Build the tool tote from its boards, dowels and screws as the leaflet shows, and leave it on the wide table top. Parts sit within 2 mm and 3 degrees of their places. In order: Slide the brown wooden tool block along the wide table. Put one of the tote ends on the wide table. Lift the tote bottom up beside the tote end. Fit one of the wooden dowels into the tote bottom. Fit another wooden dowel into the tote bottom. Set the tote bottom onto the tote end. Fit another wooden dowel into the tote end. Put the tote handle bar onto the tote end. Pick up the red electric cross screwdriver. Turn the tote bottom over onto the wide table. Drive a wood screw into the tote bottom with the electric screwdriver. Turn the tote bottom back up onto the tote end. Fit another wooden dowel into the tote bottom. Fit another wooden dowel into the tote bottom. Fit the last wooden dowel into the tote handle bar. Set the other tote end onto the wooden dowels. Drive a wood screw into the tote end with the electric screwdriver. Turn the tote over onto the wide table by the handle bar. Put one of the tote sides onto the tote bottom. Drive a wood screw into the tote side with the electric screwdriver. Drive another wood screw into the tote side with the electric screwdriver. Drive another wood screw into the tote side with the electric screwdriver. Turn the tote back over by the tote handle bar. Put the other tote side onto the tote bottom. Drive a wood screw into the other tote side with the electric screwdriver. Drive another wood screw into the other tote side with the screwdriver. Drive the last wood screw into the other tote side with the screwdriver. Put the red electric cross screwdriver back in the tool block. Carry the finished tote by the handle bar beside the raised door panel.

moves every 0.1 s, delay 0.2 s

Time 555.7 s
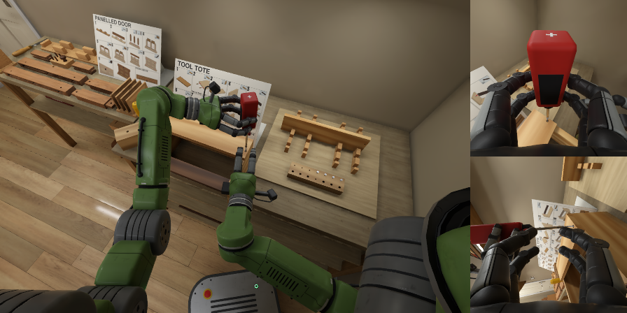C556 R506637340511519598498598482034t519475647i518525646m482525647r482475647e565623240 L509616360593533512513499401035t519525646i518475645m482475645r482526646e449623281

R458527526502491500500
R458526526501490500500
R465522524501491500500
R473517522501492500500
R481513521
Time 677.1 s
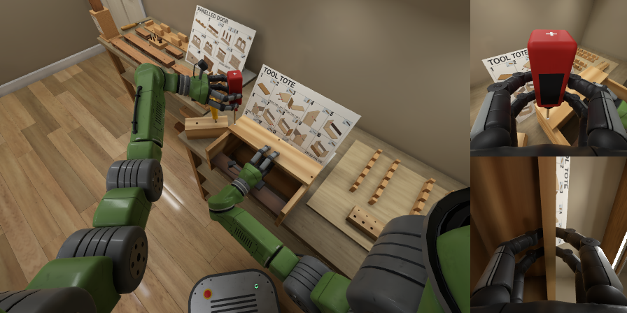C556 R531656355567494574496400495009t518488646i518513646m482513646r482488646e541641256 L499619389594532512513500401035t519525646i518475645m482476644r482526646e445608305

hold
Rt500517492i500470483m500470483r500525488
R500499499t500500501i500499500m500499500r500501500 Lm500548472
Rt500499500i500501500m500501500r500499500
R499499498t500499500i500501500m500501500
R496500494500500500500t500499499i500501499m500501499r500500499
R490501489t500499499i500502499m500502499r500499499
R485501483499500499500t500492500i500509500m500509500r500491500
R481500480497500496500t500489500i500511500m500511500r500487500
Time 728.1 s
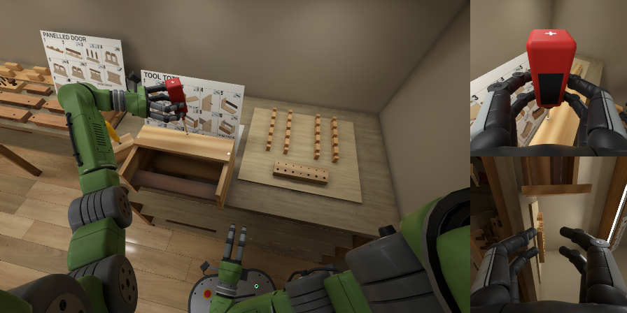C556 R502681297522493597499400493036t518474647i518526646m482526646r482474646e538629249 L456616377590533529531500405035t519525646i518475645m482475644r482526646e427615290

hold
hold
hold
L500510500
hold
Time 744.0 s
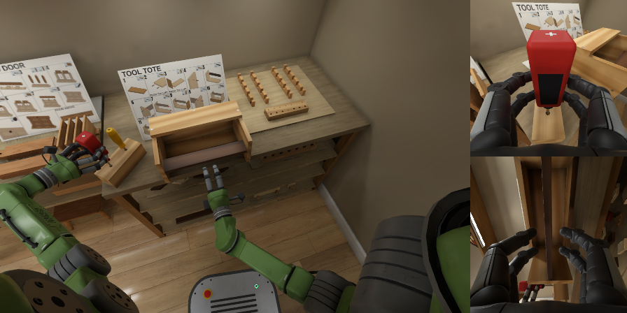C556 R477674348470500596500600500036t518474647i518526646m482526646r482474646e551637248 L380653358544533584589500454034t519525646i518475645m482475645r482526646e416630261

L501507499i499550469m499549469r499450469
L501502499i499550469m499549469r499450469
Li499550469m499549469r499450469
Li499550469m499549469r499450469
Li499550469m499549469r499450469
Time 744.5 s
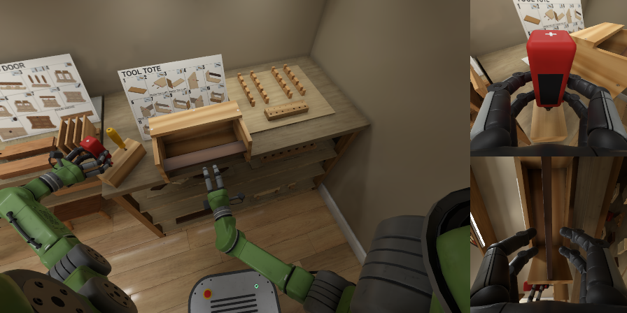C556 R477674348470500596500600500036t518474647i518526646m482526646r482474646e550637248 L380659358543533584589500454034t519525646i518475645m482475645r482526646e416631261

R500499500t500503500i500498500m500498500r500502500 Lt500470487i499541480m499540480r499459480
R498499508t500504499i500495499m500494499r500506499 Lt500489497i500515496m500515496r500485496
R495499517t500515495i500479493m500478493r500522493 Lt500501500i500500501m500500501r500500501
R494499521t500502500i500498500m500497500r500503500 L501499499t500501500i500499500m500499500r500501500
R494500520t500511497i500485495m500486495r500514495 L500498498t500502500i500499500m500499500r500501500
R495499518t500493503i500510504m500511504r500490504 L498496492i500499499m500499499r500501499
R496499515 L494493484t500505500i500495500m500495500r500506500
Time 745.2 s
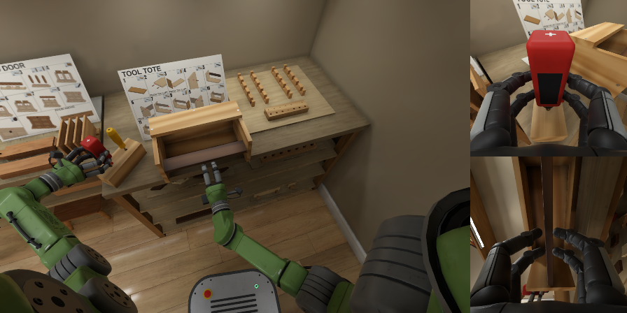C556 R475674354470500596500600500013t518484644i518513643m482512643r482487643e546638251 L380659358543533584589500454039t519528647i518472646m482473646r482528647e416631261

R497498514m500513504r500489504 L488490473t500512500i500488500m500487501r500512500
R496500514m500506501 L485490466t500516500i500484500m500483501r500516500
R496500515m500502500r500498500 L486498469497500501500t500517500i500482501m500481501r500517500
R497499513 L491511476494499503500t500514500i500485500m500485500r500515500
R499499508m500499500 L496522485492499504500m500491500
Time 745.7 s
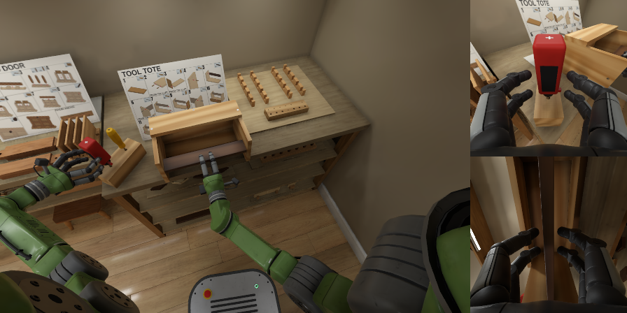C556 R472674363470500596500600500029t518478647i518522647m482523647r482478647e541639256 L375655348543533584589500455061t519539647i518462646m482462646r482539647e415631257

L500529492490499504500
L501529496490499504500
R501499499 L501526496491498505500
R500499499501500500500 L501522496493498504500
L502518497494499503500
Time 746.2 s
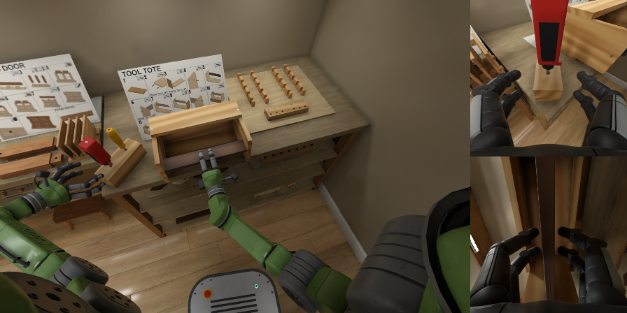C556 R471674367470500596500600500030t518477647i518523647m482523647r482477647e538639259 L372667341539547579590499456089t519553647i518448646m482448647r482553647e416632255

L501513498496499502500
L501509498497499502500
hold
hold
L501499499
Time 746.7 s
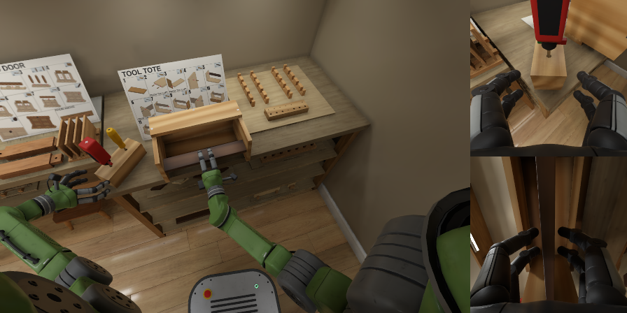C556 R471674367470500596500600501030t518477647i518523647m482523647r482477647e538639259 L372676339535556575591500458089t519553647i518447646m482447647r482553647e417633255

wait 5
R502499500
hold
hold
hold
Rt500506500i500495500m500495500r500505500 L505505507t500497500i500501500
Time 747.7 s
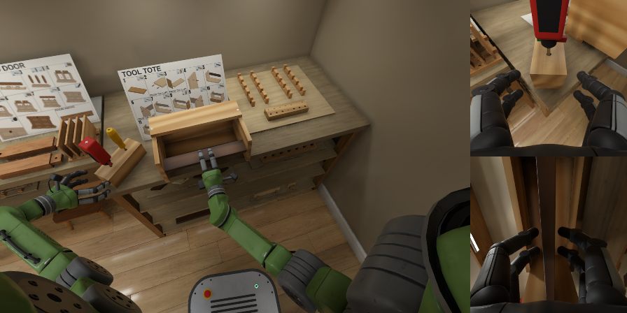C556 R471674367470499596500600501030t518477647i518523647m482523647r482477647e538639259 L372677339534557575591500458089t519553647i518447646m482447647r482553647e418633255

L508510514t500498500i500502500m500502500r500497499
Rt500506500i500495500m500495500r500505500 L509512517
Rt500506500i500495500m500495500r500505500 L508512517
Rt500505500i500495500m500495500r500505500 L509513517
Rt500506500i500495500m500495500r500505500 L508511515499500501500
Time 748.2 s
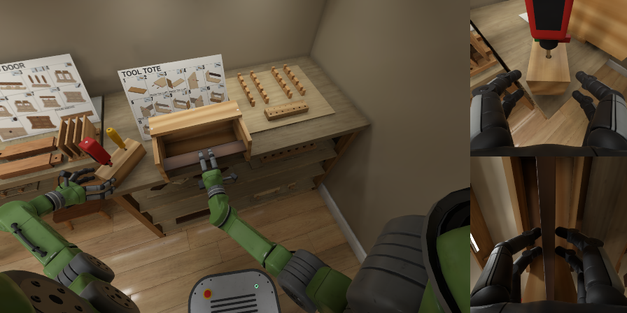C556 R471674367470500596500600500018t518484647i518518647m482518647r482482647e538639259 L375681345535557575591500458086t519551647i518449646m482449647r482550646e418633257

Rt500500499i500494500m500499500r500505500 L506506509
Ri500500499r500505500 L502501503
Rt500516493i500479491m500479491r500519491
Rt500530484i500462476m500462476r500537476
Rt500538475i500451461m500451461r500547461
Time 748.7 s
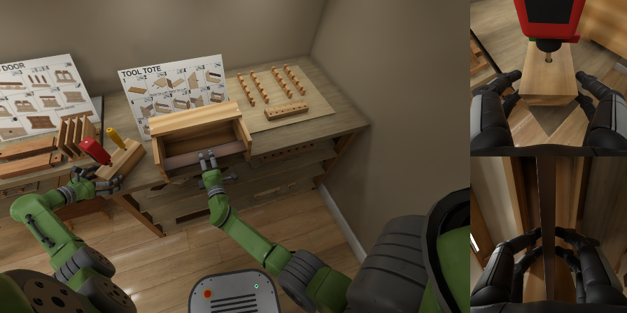C556 R471674367470499596500600501014t518485647i518515647m482515647r482486647e538639259 L377686351534558574591500458086t519551647i518449646m482449647r482550646e417633260

Rr500546463
R502498498499500500500t500536476m500452463 Lt500499500i500503500m500503500r500496500
R503489497493501498500i500452462 Lt500497500i500506500m500505500r500494500
R503478495486500496500r500545464
R502468495484500495500 Lt500496500i500506500m500505500r500494500
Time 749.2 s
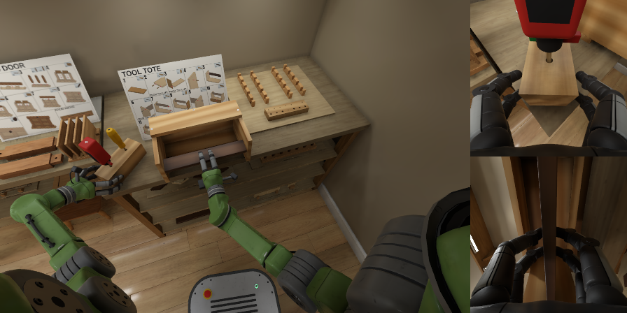C556 R471674367471502596501600499009t518489646i518514646m482514646r482489646e539639259 L377686350534558574591500458084t519550647i518450646m482450647r482548646e417633260

R501466497484500495500t500534477r500544466 Li500505500m500505500r500494500
R500468498484500495500 Lt500497500i500505500m500505500
R500469501484500496500e495456506 Lt500497500i500505500m500505500r500495500e499501501
R499471503483500496500e495474506 Lt500496500i500501500m500505500r500500501
R499474504483500496500e494489508 Lt500495500m500499500
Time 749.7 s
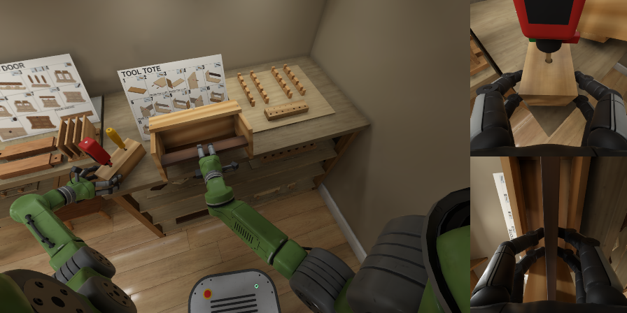C556 R472662365473533590510594469009t518490646i518514646m482514646r482489645e541620256 L377686350534558574591500458072t519545647i518457646m482457647r482541646e417634260

R498477503483499495500e491494512 Lt500495500i500499500m500499500
R498478504483499495500e487493517 Lt500499500i500502500m500502500r500498500
R497481505483500496500e484491522 Lt500485498i500525496m500525496r500476496
R497483506483500496500e482489524 Lt500469492i500546485m500546485r500456485
R498485507483500495500i500451460m500452462e480489529 Lt500459485i500558474m500557474r500444474e499499501
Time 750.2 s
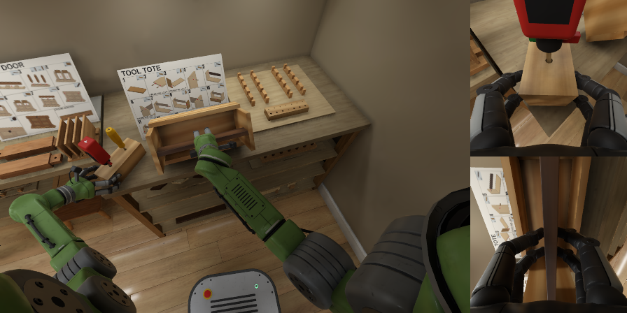C556 R471651368477562575519578441009t518490646i518514646m482514646r482489645e537611261 L377685350534558574591500458068t519541647i518458646m482458647r482542647e417634260

R498487508483500495500e479488532 Li500556475
R498489508483500495500e479487534 Lr500445475e499499501
R499491508483500495500e479484535 Lt499461486
R499492508484500495500i500452462m500452462r500545465 Li500556475
R501489506484500496500
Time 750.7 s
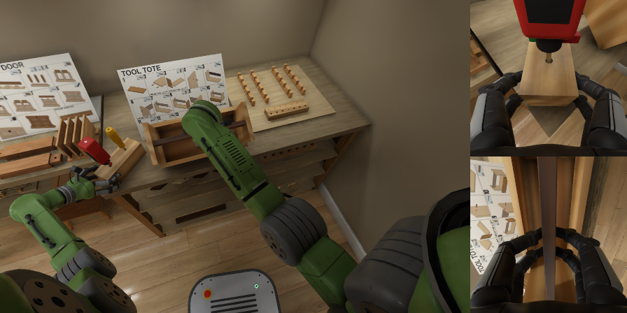C556 R469646372484584552525554420009t518489646i518514646m482514646r482489646e527605277 L377685350534558574591500458063t519539646i518460646m482460646r482539646e418634259

R507487497484500496500e488477527
R513483490485500496500t500535476i500452463m500453463r500546463e494483519
R518482482487500496500e499491511
R522484479489500496500t500537474i500454465m500455466r500548461e504496504
R523488477490500497500e507499499
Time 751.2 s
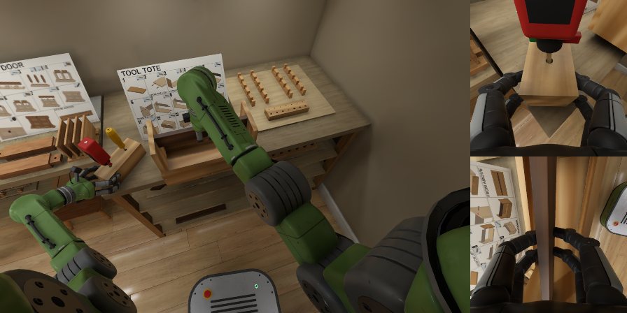C556 R473645370493597523529524407009t518488647i518512645m482512645r482487647e520595291 L377685350534558574591500458063t518539646i518461646m482460646r482539646e418634259

R523491477492500498500e508498497
R520492479493500498500e507499496
R517492482494501498500e505499498
R514493485495501498500e504500499
R512493488496500499500e503502500 Le499499501
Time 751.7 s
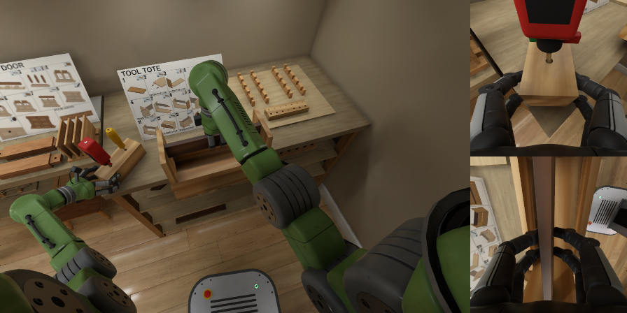C556 R484642359498600506530507405009t518488646i518513645m482512645r482488647e523595290 L377685350534558574591500458063t518539646i518461646m482460646r482539646e418634259

R509494491497500499500t500536475i500453463m500454464r500547461
R507494493498500499500
R504494495
hold
hold
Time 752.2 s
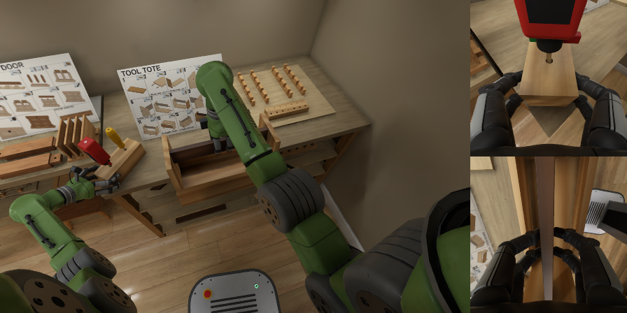C556 R488642354500600501530501405009t518488646i518513646m482513645r482488647e525597288 L377685350534558574591500458063t518539646i518461646m482460646r482539646e418634259

hold
hold
hold
R506494499 L514498505501504500500
R511494500 L527498511501507500500
R514495500 L535498516500509500500
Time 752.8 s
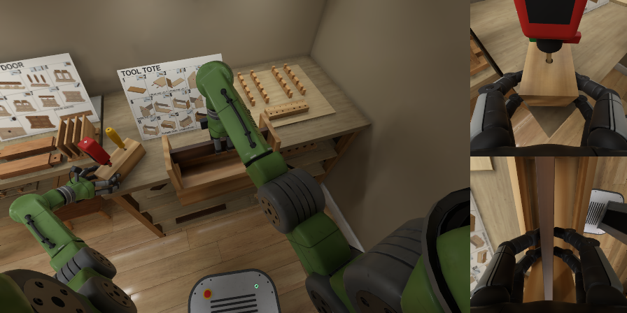C556 R488642354500600501530501405009t518488646i518513646m482513645r482488646e525596288 L377685350534558574591500458063t518539646i518461646m482460646r482539646e418634259

R515495500 L537498516500509500500
R514494501 L537498516500510500500
R513494500 L536498516500510500500
R512495500e503503503 L535498516501509500500e501497509
R512495500e501502504 L534498516501509500500e503498513
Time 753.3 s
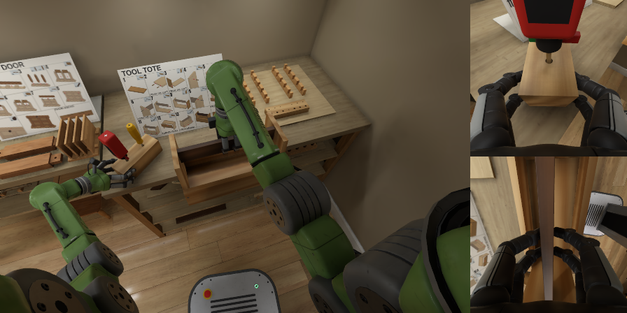C556 R494642355500600501530501405009t518488646i518513646m482513645r482488646e528597287 L393685358544558569585500447063t518539646i518460646m482460646r482539646e421634262

R513495500 L535498516500510500500
R513494500 L534498516500509500500
R509495499 L534499515500509500500
L533499515501509500500
L533499515501508500500
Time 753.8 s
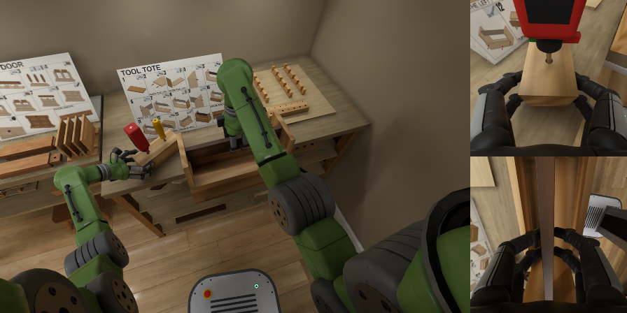C556 R500641356500600501530501405009t518488646i518513646m482513645r482488646e531598287 L410685366554558561575500434063t518539646i518460646m482460646r482539646e424632268

L533499515500508500500
R501494499 L531499514500508500500
L528499513500507500500
Rm500453463r500546462 L525499511500506500500
L522499509500505500500
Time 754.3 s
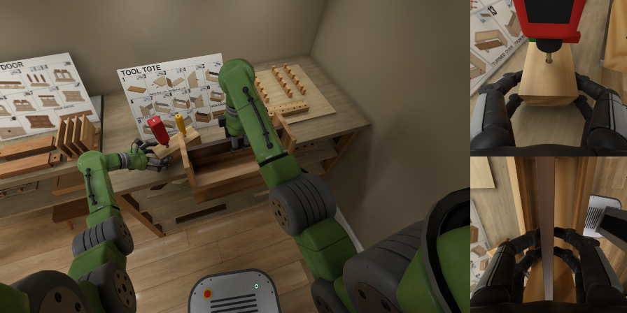C556 R501641356500600501530501405009t518488646i518513646m482513645r482488646e531598287 L427685375563558553564500424063t518539646i518460646m482460646r482539646e426630277

L519499507500504500500
L515499506500504500500
L512499504i499556474m499556474r499446476
L509499503500502500500
hold
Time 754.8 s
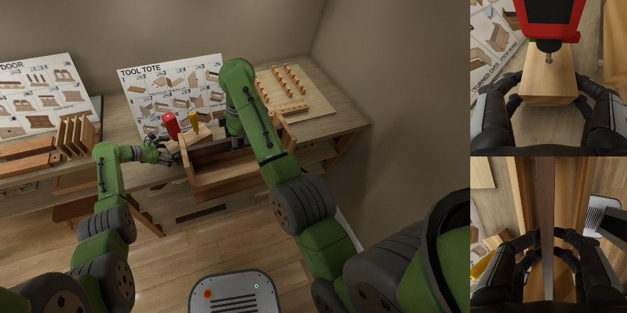C556 R501641356500600501530501405009t518488646i518513646m482513645r482488646e531598287 L437685380567558547558500418063t518539646i518460646m482460646r482539646e427627283

L503499499i499556475m499556475r499446476
hold
hold
hold
L501498498
Li499556474m499556474r499446476
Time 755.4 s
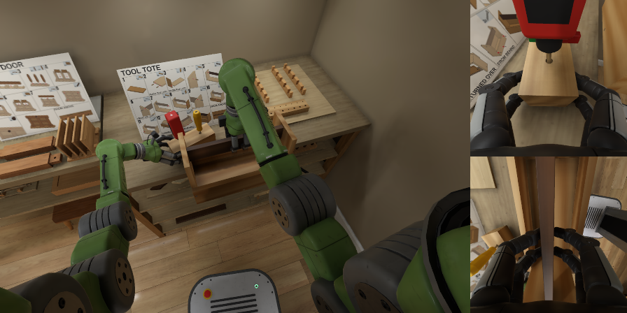C556 R501641356500600501530501405009t518488646i518513646m482513645r482488646e531598287 L439685381568558546556500417063t518539646i518460646m482460646r482539646e427626284

Li499556474m499556474r499446476
Li499556474m499556474r499446476
Lt500475494i499537489m499537489r499464490
Lt500496500i500507500m500507500r500493500
L502499499t500501500i500499500m500499500r500501500
Lt500501500i500499500m500499500r500501500
Lt500502500i500499500m500499500r500501500
Lt500502500i500499500m500499500r500502500
Lt500507500i500494500m500494500r500507500
Lt500510500i500489500m500489500r500511500
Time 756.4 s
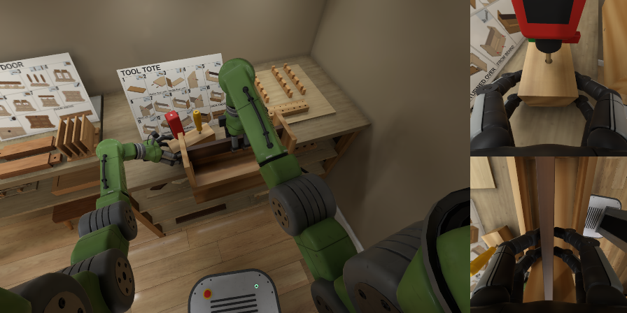C556 R501641356500600501530501405009t518488646i518513646m482513645r482488646e531598287 L439685381568558546556500417068t518542646i518457646m482457646r482541646e427626284

Li500491500m500491500r500509500
L500497498501500500500i500495500m500496500
Li500499500
hold
hold
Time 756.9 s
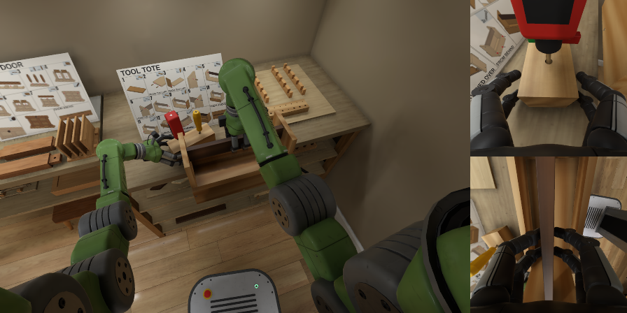C556 R501641356500600501530501405009t518488646i518513646m482513645r482488646e530598287 L439685381568558546556500417088t518552646i518448646m482448646r482552647e427626284

hold
L499497497
L496495495
L491490491
L482483485
L474477479
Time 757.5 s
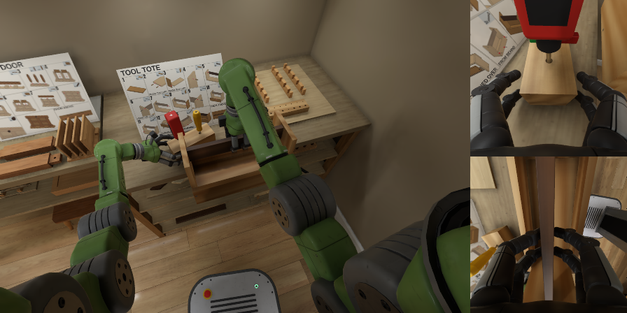C556 R501641356500600501530501405009t518488646i518513646m482513645r482488646e530598286 L438684380568557546556500417088t518552646i518448646m482448646r482552647e427627283

L470475475500499500500
L469476472500496500500
L469479469500491499500
L469482466500488499500
L468483463500487500500
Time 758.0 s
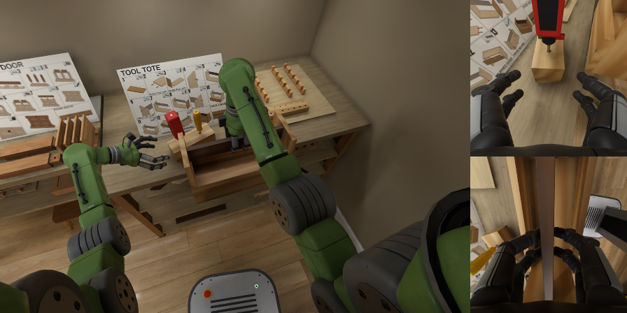C556 R501641356500600500530501405009t518488646i518513646m482513645r482488646e531598287 L423672369565558549560500420088t518552646i518448646m482448646r482552647e425628274

L468483462500487500500
L468484463500486499500
L467484463500486499500
L467483463500486500500
Rt500536476r500546464 L472485469500489500500
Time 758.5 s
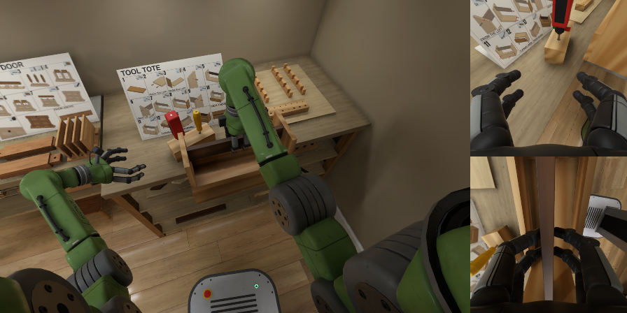C556 R501641356500600501530501405009t518488646i518513646m482513645r482488646e530598287 L405664351551557564578500438088t518552646i518448646m482448646r482552647e428632258

L485492482500494500500
L496497494
hold
hold
hold
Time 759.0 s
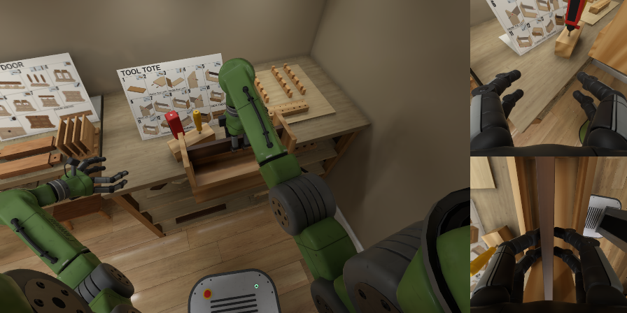C556 R501641357500600501530501405009t518488646i518513646m482513645r482488646e530598287 L395660341542557570586500449088t518552646i518448646m482448646r482552647e431632251

hold
B500501500
B499507502
B498515504
B496525507
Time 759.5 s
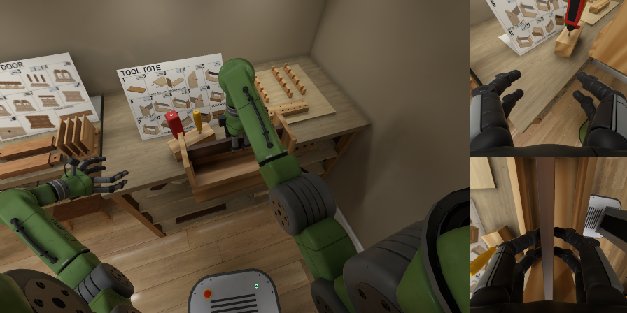C556 R501641356500600501530501405009t518488646i518513646m482513645r482488646e530598287 L395660341542557570586500449088t518552646i518448646m482448646r482552647e430632251

R495492497 B495533509
L496500497500500499500 B493541511
B492548512
B491554514
B491557515
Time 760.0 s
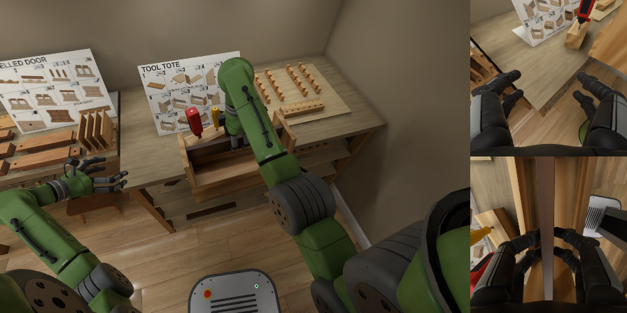C556 R500641356500600501530501405009t518488646i518513646m482513645r482488646e532598287 L395660341542558570586500449088t518552646i518448646m482448646r482552647e432632251

R500494498 B491559516
B490561517
B490562517
B490561516
B491558515
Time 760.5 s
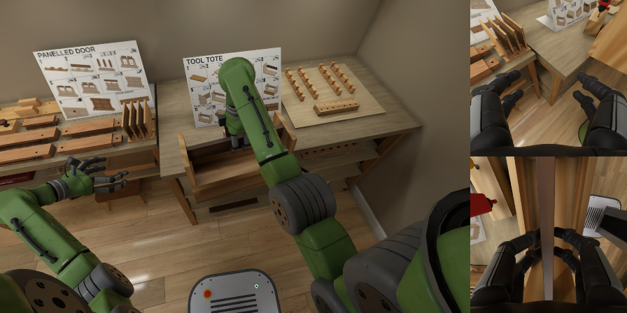C556 R501641356500600500530501405009t518488646i518513646m482513645r482488646e534598287 L395660341542558570586499449088t518552646i518448646m482448646r482552647e434632252

B491554515
B492548513
B494541511
B495534509
B496527507
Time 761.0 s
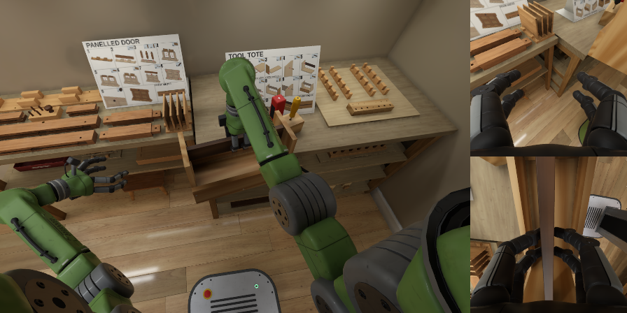C556 R501641357500600501530501405009t518488646i518513646m482513645r482488646e534598288 L396660341543557570586499449088t518552646i518448646m482448646r482552647e434632252

B497517505
B499508502
B506500504
B518496509
R502496501499500500500 B530493516
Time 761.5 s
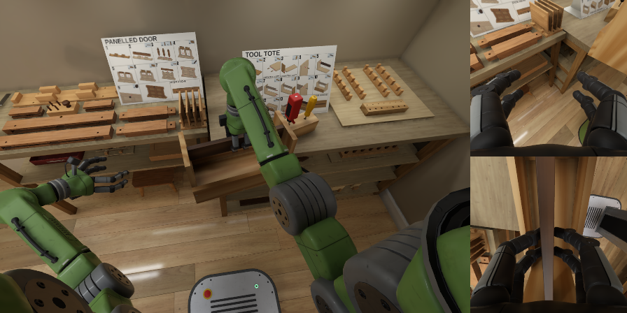C556 R502641357500600501530501405009t518488646i518513646m482513645r482488646e532598288 L397660342543557570586499449088t518552646i518448646m482448646r482552647e432632251

B538491519
B538491520
B530494516
Ri500452462m500453462 B517497509
hold
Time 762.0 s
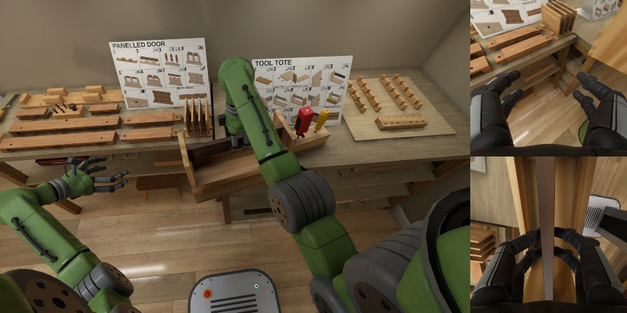C556 R501642356500600499530499405009t518488646i518513646m482513645r482488646e530598284 L395660341542558570586499449088t518552646i518448646m482448646r482552647e430632248

hold
hold
hold
hold
hold
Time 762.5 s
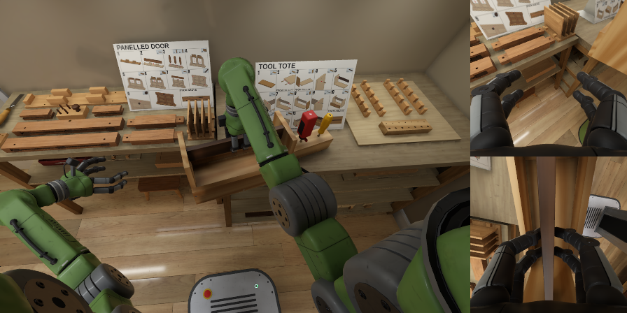C556 R501640357500600501530500405009t518489646i518513646m482513646r482488646e530598289 L395659342542557571586500449088t518552646i518448646m482448646r482552647e431632253

hold
L501497496
hold
hold
hold
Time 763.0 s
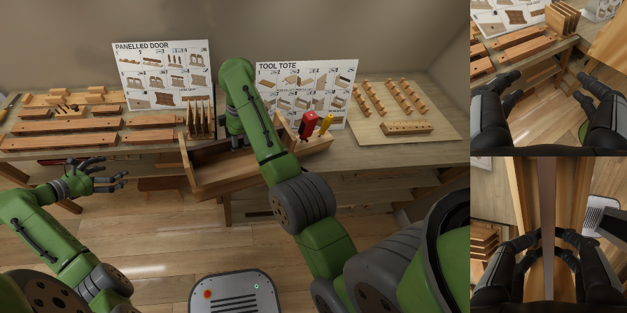C556 R501641356500600500530500405009t518489646i518513646m482513646r482488646e530598287 L395660341542557570586499449088t518552646i518448646m482448646r482552647e430632250

hold
R502495499501508500500t500535477i500452461m500452461r500545465
R503494497501515500500e501505498 Le499499501
R503492495502518500500
R504492495502519500500
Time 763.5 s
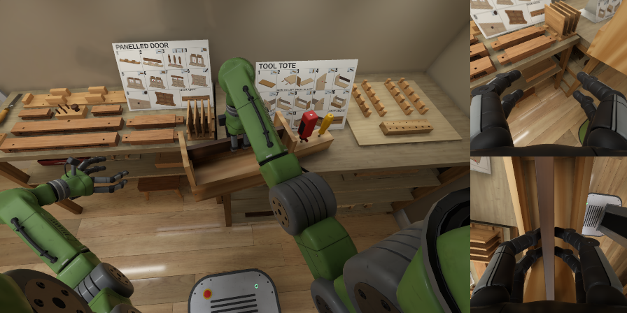C556 R501641356500600501523501403009t518488646i518513646m482513646r482488646e531598286 L395660341542558570586499449088t518552646i518448646m482448646r482552647e430632250

R503493496501519500500
R503494498501519500500
R502495498501518500500
R503494497501518500500
R503494497501518500500
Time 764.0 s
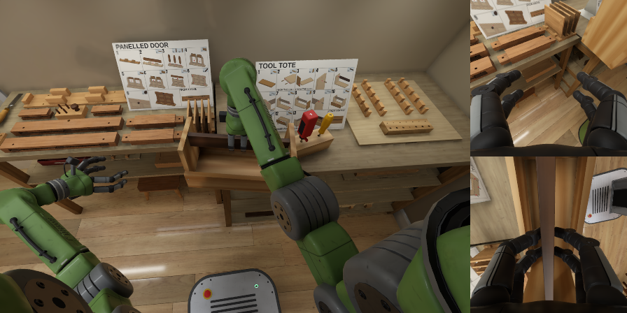C556 R502639355501600503489503401009t518488646i518513646m482513646r482488646e531598285 L395659341542557570586499449088t518552646i518448646m482448646r482552647e430631251

R503493497500518500500
R504494497500519500500
R504494498500519500500
R504495498500518500500
R503495498500518500500
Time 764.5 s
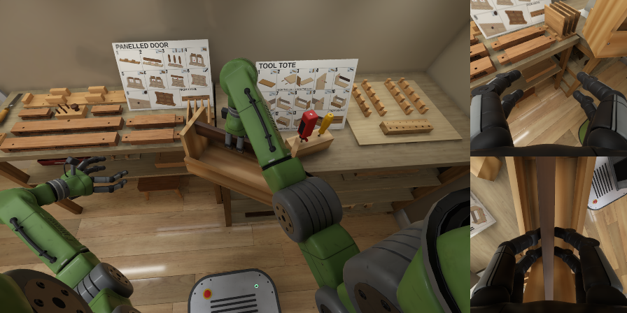C556 R503639355502600503456504410009t518488646i518513646m482513646r482488646e532597284 L395659341542557570586499449088t518552646i518448646m482448646r482552647e430631251

R503494498500518500500
R503494499500519500500
R503494500501519500500
R502495501501518500500
R501494502500518500500
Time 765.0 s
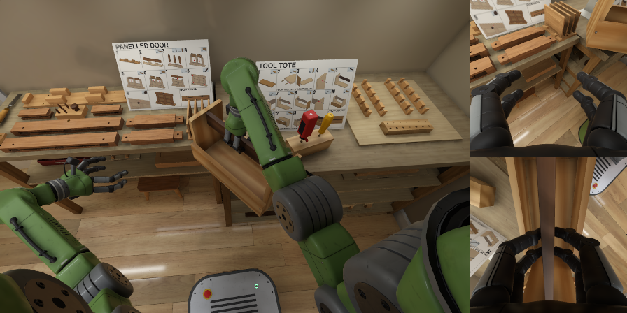C556 R505639355504600502428504431009t518488646i518513646m482513646r482488646e532596284 L395659341542557570586499449088t518552646i518448646m482448646r482552647e430631251

R501494502500518500500
R501494503500518501500
R500495503501518501500
R500494504501517500500
R499494504500516500500
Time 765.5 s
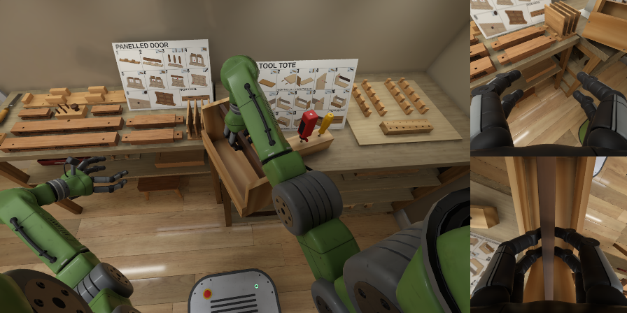C556 R505639357504600501409504458009t518488646i518513646m482513646r482488646e531594286 L395659341542557570586499449088t518552646i518448646m482448646r482552647e430631251

R499494504500514500500
R500495503500511500500
R500494503501509500500i500452460m500452460
R500494502501508501500
R500494501501506501500
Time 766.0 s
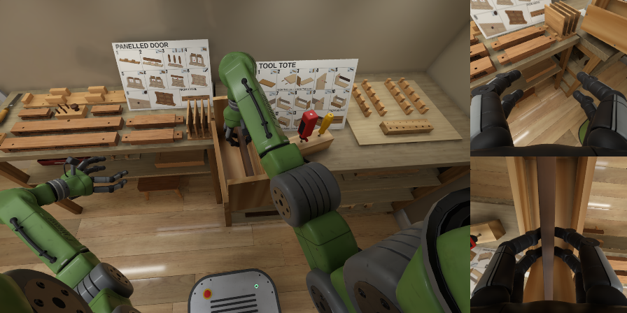C556 R504639360505600500402505483009t518488646i518513646m482513646r482488646e530592289 L395659341542557570586499449088t518552646i518448646m482448646r482552647e430631251

R501494500500504500500
hold
hold
Re498520505
Re498520505
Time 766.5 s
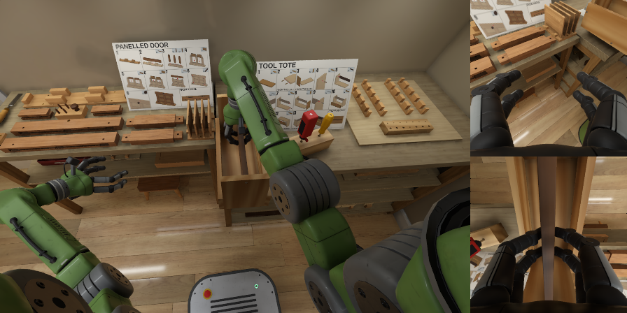C556 R504639361504600500400504491009t518488646i518513646m482513646r482488646e530591290 L395659341542557570586499449088t518552646i518448646m482448646r482552647e430631251

Re498520505
Re498519505
hold
hold
hold
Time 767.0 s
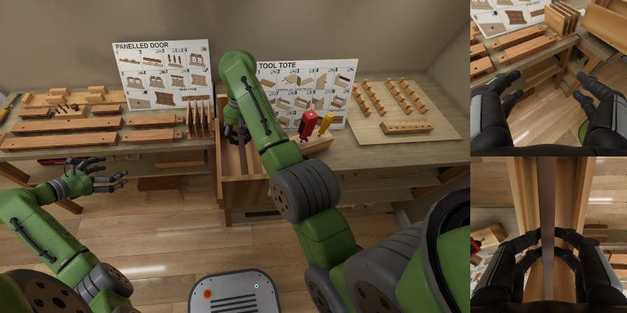C556 R504639361504600500400504491009t518488646i518513646m482513645r482488646e530591290 L395659341542557570586499449088t518552646i518448646m482448646r482552647e430631251

hold
R499495512e496504515 Le499499501
R498495526e492506528 Le499498501
R498495534
R497495534
